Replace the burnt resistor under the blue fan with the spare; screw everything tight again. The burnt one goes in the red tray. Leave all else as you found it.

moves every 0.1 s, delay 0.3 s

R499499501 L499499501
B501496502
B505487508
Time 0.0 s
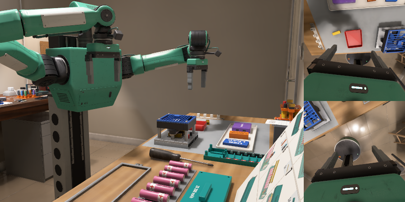C509 R459520477501600500438500422110e377480436 L551533542500600501438500422110e557491634

B511474516
B516462523
B519453527
B522447531
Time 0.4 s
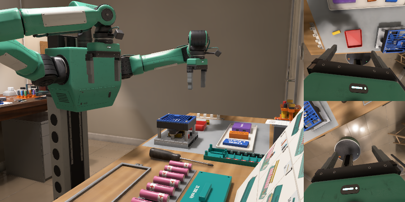C509 R461519473501600499440500420110e379480430 L550533541500600500440500420110e555491632

B523444533
B523446533
B521450531
B518456527
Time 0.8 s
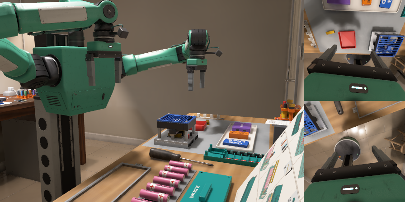C509 R464520456501600500446500416110e385480411 L548533531500600501446501416110e547491624

B514465521
B509477513
B504490506
hold
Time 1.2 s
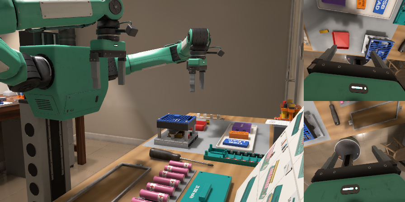C509 R470520440501600500454500411110e396480387 L547533521500600501454501411110e537491614

hold
hold
hold
hold
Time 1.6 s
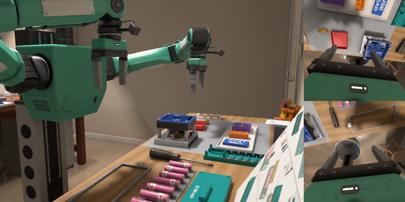C509 R471519437501600500455500411110e400480380 L547533520500600501456500410110e535491612

hold
hold
R495500498500510500460 L495502491500511500460
R491501493500522500460 L491505480500524499460
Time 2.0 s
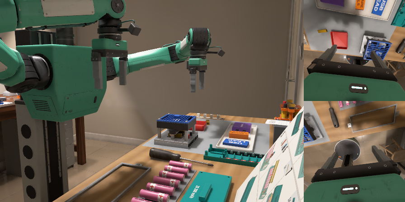C509 R471520437501600500455500411110e399480381 L547533520500600501456501410110e535491611

R487501488500531500462 L488508470499534499460
R484501486500536500500e480501498 L486509464499540499477e506505468
R483502487500539500500e478501498 L484511461499545499500e505506463
R483502487499540500500e479504498 L483512459499548499500e505508460
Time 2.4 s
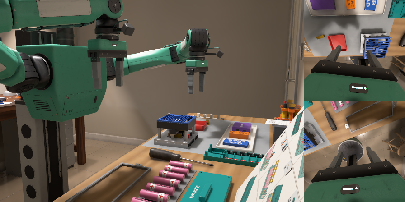C509 R468520434501600500432500427066e395481380 L544535512500600500430500429067e537493604

R483502487499540500500e479506498 L483513458499549500500e504510458
R483502486500541500500e479506498 L483512457499550500500e500510458
R483502486500541500500e479507499 L483511457498550500500e499511458
R484501487500540500500e480507499 L482512458498550500500e496511458
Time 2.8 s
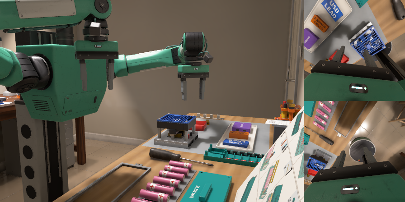C509 R462521429501600499404500471060e387482379 L538540496501600499402500482062e538495592

R484501488500539500500e481508500 L482512459499550500500e495511457
R485501489500538501500e482508500 L483512459499549500500e494511456
R487501490500533501500 L483512459499549501500e490511456
R490501492499526500500 L483513459499550501500e487509454
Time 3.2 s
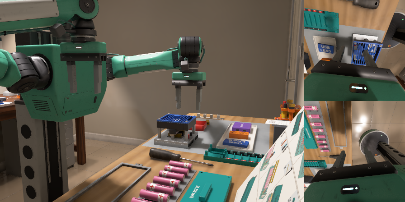C509 R454523421500600500408500539060e374486378 L530546475498600498422499563062e538500569

R494500497499514500500 L483512459499550501500
R497499500500504500500 L483512461499548500500
L485515465499543500500
L488518472499535500500
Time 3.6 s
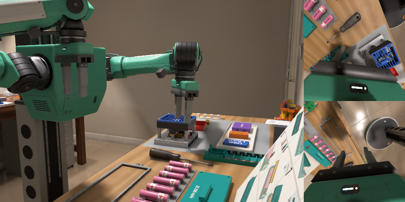C509 R450523418500600500428500570060e369489378 L524552458495600500476499597062e534503554

L493523484499522500500e489510479
L497524494499511500500
L499514499
hold
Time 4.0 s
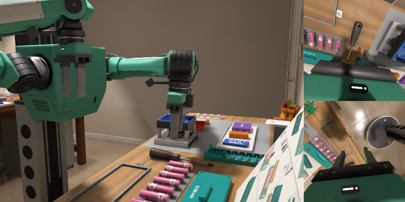C509 R450523417500600500429500570060e369489378 L517561443495600503537499593062e525509535

hold
L500499501500500500500
L500499501
R500499502
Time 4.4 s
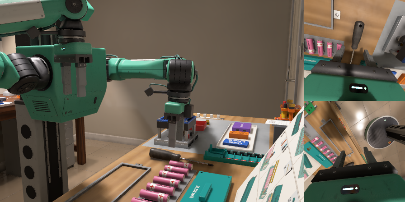C509 R450523417500600500429500570060e369489378 L517565443495600502540500592062e525511535

hold
hold
hold
hold
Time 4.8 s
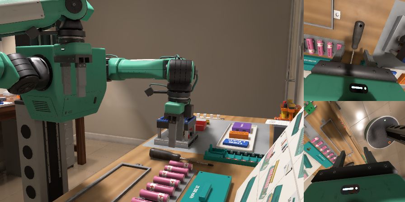C509 R450523418500600500429500570060e369489378 L517565443495600503540500592062e525511535

hold
R499498502 L499498503
R499498503
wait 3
L501508501500501500500
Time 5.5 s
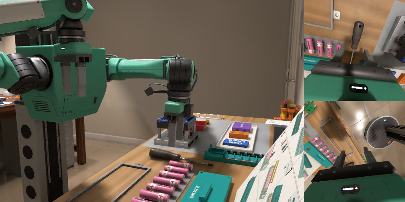C509 R450523418500600500429500570060e369489378 L517564443495600503540500592062e525510535

L502517502
L502524502500501500500
L501524502
L500521501
L500514501
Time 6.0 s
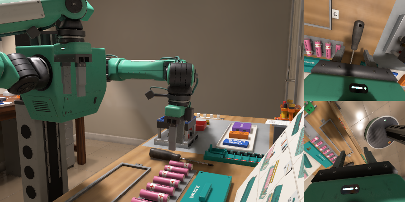C509 R450523418500600500429500570060e369489378 L518568443495600503541500591062e525513535

L499507502
hold
hold
L500499501500501500460
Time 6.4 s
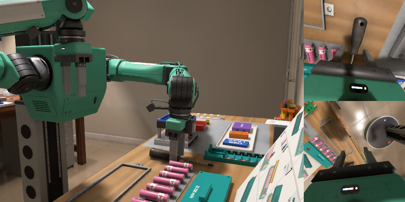C509 R450523418500600500429500570060e369489378 L518578443494600503541500591062e525519535

L500499501500501500460
L499499501499500500460
L499499501499500500460
L500499501500500500500
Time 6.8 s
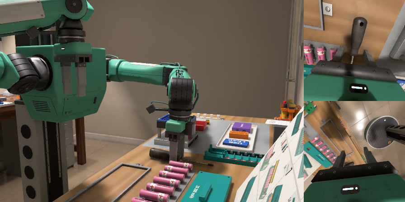C509 R450523418500600500429500570060e369489378 L518578443494600503542500591051e525519535

hold
hold
hold
L499485502
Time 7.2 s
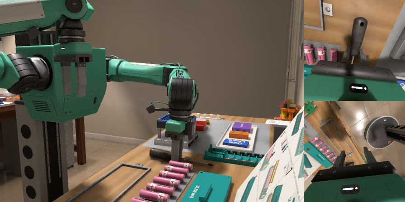C509 R450523418500600500429500570060e369489378 L518578443494600503542500591026e525519535

R500498503500502500500 L499470502e500484498
R506492512503508503500 L499455502500499500500e501474499
R513487523507515506500 L497447505500497501500
R520482531511521508500 L493445515502487506500
R523477536513525509500e532476504 L487448526503476511500
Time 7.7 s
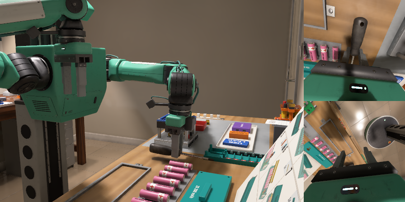C509 R450522419499600501431499572060e371487378 L518570443494600503542500591026e526512535

R524477539515527508500e529478506 L481457535503468516500
R526477540515527506500 L478464539502464518500e519500542
R527477539516526504500 L478468539499462519500e520505551
R527476539517526502500 L479467538496461519500e520508560
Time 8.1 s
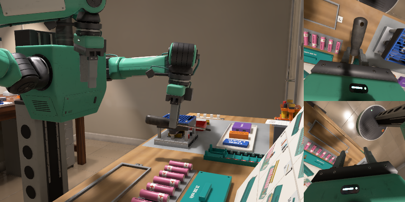C509 R458516430491598517454481587060e382480380 L515550449486599503523501597026e528505540

R528475539517527501500 L479466538494460519500e516510567
R528476538517527499500 L480467537491461518500e511507569
R529477537517527497500 L483469535489463516500
R530477536516526496500 L485468532488465513500
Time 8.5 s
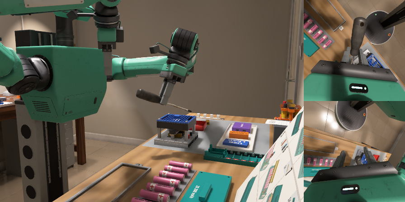C509 R470506447497590543493457590060e390473382 L506535465463592486467501595026e537506563

R527491536512520496500e509491503 L487475527489471510500
R523505534508514496500 L491480520491478507500
R518518531504508497500 L496489511495488504500
R514527527 L498497504
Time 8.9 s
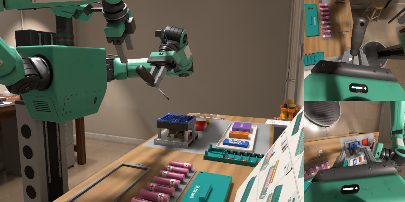C509 R485495464523575562527434570060e394470384 L498520481463576446418501557026e539507599

R511527523
R507521519 L500499500500500500500
R503511512
hold
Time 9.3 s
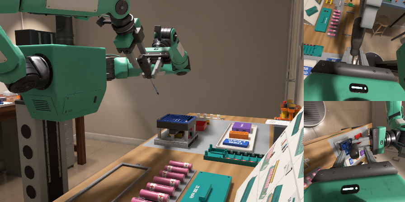C509 R492502476531571563532430564060e401468386 L496516485469571437410500544026e538507604

hold
hold
hold
hold
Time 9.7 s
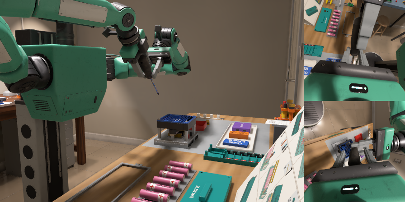C509 R494508481531571563531429564060e406467387 L497516485468571437410500544026e538507604

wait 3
R499500500 L498500500
hold
L499499500
hold
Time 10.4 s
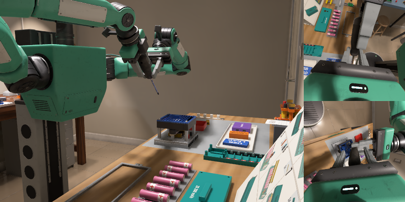C509 R494508481531571563531429564060e406467387 L497516485468571437410500544026e538507604

hold
R504502501501499499500
R508505501501499498460
R507504500500499499460
R502500500500500500460
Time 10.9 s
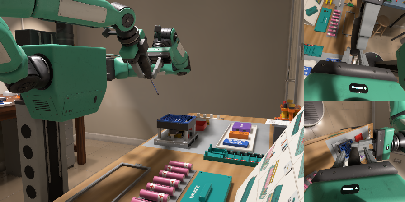C509 R495509481531570564530429563060e407468387 L496516485468571437410500544026e538507604

R499499501500500500468
hold
hold
hold
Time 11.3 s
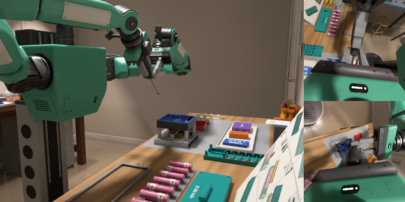C509 R497510481531570564529429564029e408469387 L497516485468571437410499544026e538507604

L499499501500500500519
hold
hold
hold
L501494505
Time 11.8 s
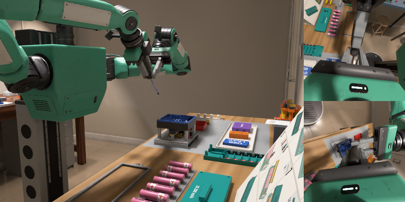C509 R497510481531570564529429564029e408469387 L496516485468571437410499544037e538507604

L505485513
L511481528502499499500
L516482544505498497500
L519493556510496495500e487490543
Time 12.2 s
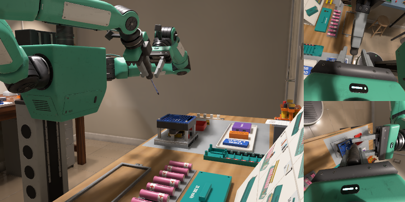C509 R497510481531570564529429564029e408469387 L498513487469571437410500544045e538506606

L520509563515494493500e483489547
R505499500496498501500 L520520566519494493500
R516500499489495504500 L520523568520493493500
R529501500481492508500e545472532 L521524569520493493500
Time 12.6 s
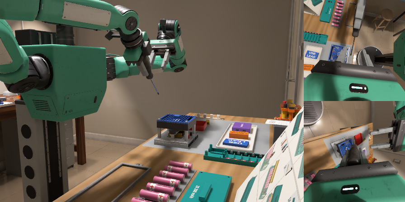C509 R497510481531570564529429564029e408469387 L506511510478581445408500538045e532502625

R540501499474489510500e559466548 L521524570520493494500
R545500498469487510500e564468560 L520522570521493494500
R547499497467486509500e563474568 L519522569521493494500
R543498496470487506500e553482566 L516519562519494495500
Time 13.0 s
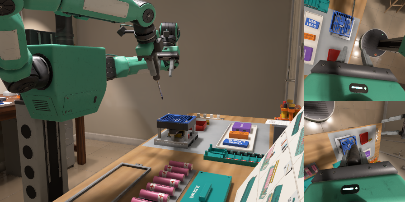C509 R506510480519584551528446579029e419462394 L514520535489593466405500530045e525502639

R534497496476490504500 L513515552516495497500
R521497496484494502500 L507509534511496498500
R508498497 L502504514506498499500
L499500502
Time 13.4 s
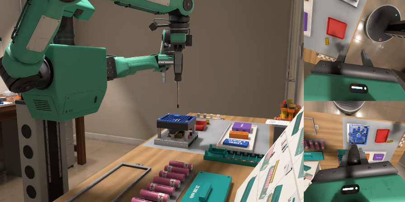C509 R526510479501599510515490598029e444451421 L522529563498600492402500521045e514503653

R498499498500500499500
hold
R499500501
L499498500
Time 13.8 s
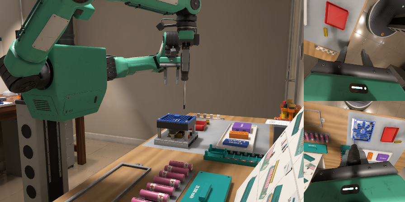C509 R530510478500600500512500599029e450449430 L524531569499600500402499518045e511505657

Re503499500 L499495499e501495499
L498493499e500492500
Re503496500 L498492499e500491500
Re504496500 L498490500e501491499
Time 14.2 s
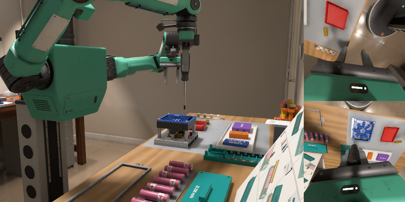C509 R530510479500600500512500599029e450450431 L524530570499600500402499518045e511505657

Re504494499 L499488500e501490499
Re505493499 L499487500e501488499
Re505492498 L499485499e501486499
Re505491498 L498483499e501484499
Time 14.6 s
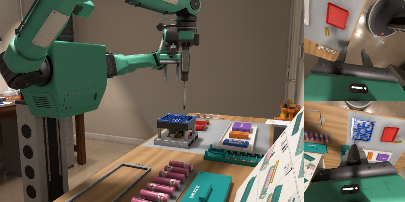C509 R530510479500600500512500599029e451447430 L524526570499600500402499518045e511501657

Re505490499 L498482499e501483499
Re506490499 L498481500e501482499
Re506489498 L499480500e501481499
Re506488498 L499479500e501480499
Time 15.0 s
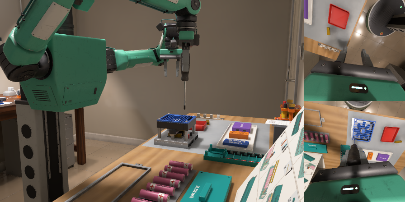C509 R530510479500600500512500599029e452443429 L524520570499600500402499518045e511494657

Re506488499 L498478499e501479499
Re506489499 L498477499e501479499
Re507490499 L498477500e501480499
Re507489499 L499477500e501480499
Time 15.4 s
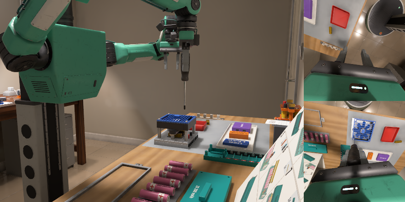C509 R530510479500600500512500599029e454436428 L524510570499600500402499518045e511484657

R498499500e507488499 L499477500e501479499
Re507489499 L498476499e501478499
Re507489500 L498476499e501478498
Re507489500 L498477499e501479498
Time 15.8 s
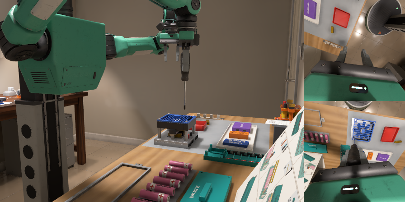C509 R530510479500600500512500599029e457430427 L524500570499600500402499518045e511474657

Re507489500 L498478500e501479499
R498499499e507489500 L498478500e501479499
Re507489500 L499479499e501479499
Re507490501 L499480499e501478499
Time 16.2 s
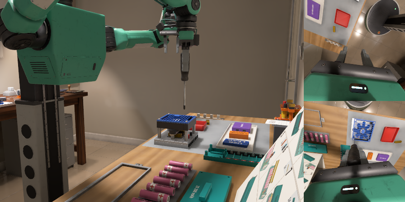C509 R530510479500600500511500599029e458426427 L524492570499600500402499518045e511467657

Re507491501 L498481499e500480500
R498498500e506492501 L498482500e500482500
R498498500e506493501 L498483500e501484499
Re505494501 L498485500e501486499
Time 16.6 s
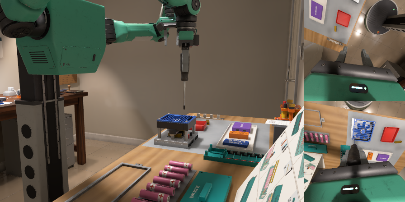C509 R530510479500600500511500599029e461420427 L524483570499600500402500518045e511458657

Re505495501 L498486499e501488499
Re504497501 L498488499e501490499
Re504497501 L498490499e501491499
R498497500 L498491500e501492498
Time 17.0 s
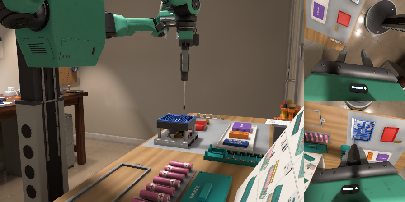C509 R530510479500600500511500599029e463416427 L524476570499600500402499518045e511450657

L498493500
L498495500
L499497499
R499498499
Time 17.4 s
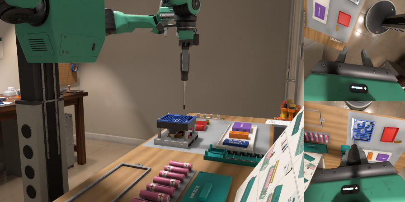C509 R530510479500600500511500599029e464414427 L524472570499600500402499518045e511446657

hold
hold
hold
R498500499500509500500
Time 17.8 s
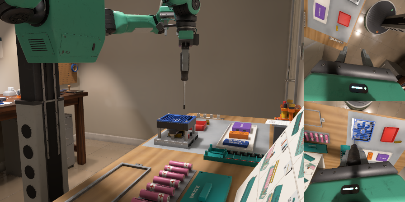C509 R530510479500600500511500599029e464414427 L524472570499600500402499518045e511446657

R499501499500520500500
R499502499500529500500
R500502498500535500500
R499503498499542500500
R499504498499547500500e504499506
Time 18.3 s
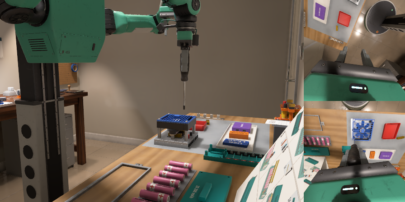C509 R530511478500600500531500595029e464413429 L524472570499600500402499518045e511446657

R500504498499550500500e504506499
R500504497500552500500e503506499
R499504497500551500500e503506500 L498499499
R499504498499550500500e503505501
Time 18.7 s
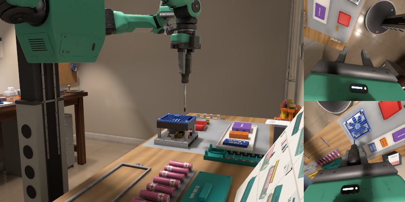C509 R531513478500600500577500564029e465411431 L524472570499600500402499518045e511445657

R500503498499545500500
R500503498500539500500
R499502498500532500500
R499501499500524500500
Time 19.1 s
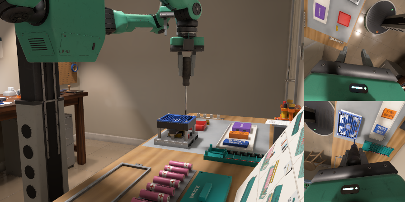C509 R531515477500600500599500484029e466412431 L524472570499600500402499518045e511445657

R498500499500513500500
hold
R498499499500501500500
hold
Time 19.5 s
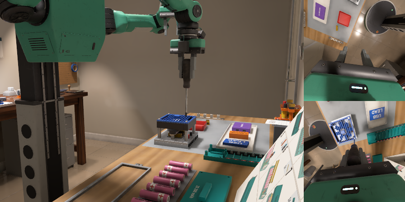C509 R532516477500600500584500446029e466410434 L524472570499600500402499518045e511445657

hold
hold
hold
hold
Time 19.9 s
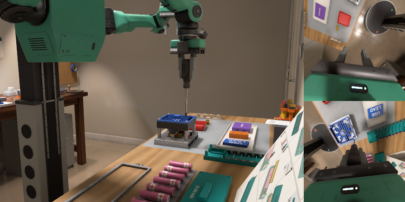C509 R532516476500600500582500443029e466410434 L524472570499600500402499518045e511445657

hold
R498498499
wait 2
R498499499
hold
R499499499500499500500
R500502500500497500500
R500506501500495500500
R500504501500496500500
hold
